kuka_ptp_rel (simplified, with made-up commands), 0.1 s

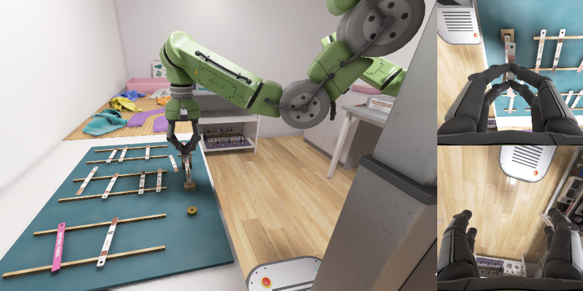R joints -26 -45 72 88 114 155 35, 332 -71 136, 0 0 -100, -28 96 0, 126, tips 18 -74 147, 18 74 147, -18 74 147, -18 -74 147. L joints 62 -40 60 94 117 151 -36, 210 443 109, 0 1 -100, 3 100 1, 0, tips 18 6 146, 18 -6 146, -18 -7 146, -18 8 147. Torso joints 756. Base. Camera -317 451 370, 88 -18 -44, -19 -98 2

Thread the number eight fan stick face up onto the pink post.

L: PTP_REL {A1 0.74, A2 -0.19, A3 -1.32, A4 1.39, A5 1.06, A6 -1.00, A7 0.55}
